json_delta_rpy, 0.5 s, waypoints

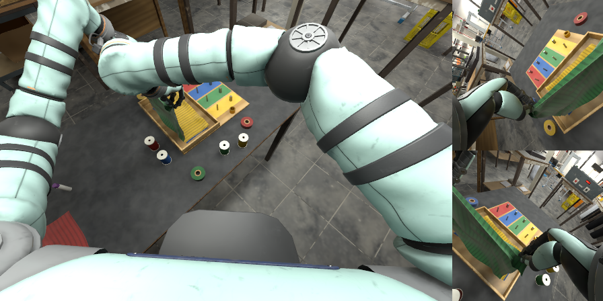R 477 191 204, 0 24 -97, 77 -62 -15, 0, tips 12 39 102, 19 43 106, 2 44 104. L 614 336 224, -1 24 -97, -77 61 16, 0, tips 11 -40 102, 19 -42 105, 2 -42 104. Base. Camera 142 7 583, 44 3 -90, 5 -100 -1

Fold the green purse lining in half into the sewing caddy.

{"right": {"position": {"x": 27.3, "y": -27.3, "z": -26.1}, "rotation": {"roll": -0.1, "pitch": 0.1, "yaw": 0.0}, "thumb": {"thumb_x": 5.2, "thumb_y": 27.6, "thumb_z": -17.0}, "index": {"index_x": -3.8, "index_y": -25.4, "index_z": -15.1}, "middle": {"middle_x": 1.9, "middle_y": -8.8, "middle_z": -5.1}}, "left": {"position": {"x": 28.1, "y": -26.7, "z": -26.0}, "rotation": {"roll": 0.0, "pitch": -0.4, "yaw": -0.5}, "thumb": {"thumb_x": 7.0, "thumb_y": -25.6, "thumb_z": -17.1}, "index": {"index_x": -4.3, "index_y": 24.3, "index_z": -14.2}, "middle": {"middle_x": 1.9, "middle_y": 7.3, "middle_z": -4.4}}, "base": {"forward": -0.1, "left": 0.1, "turn_left": 0.0}}
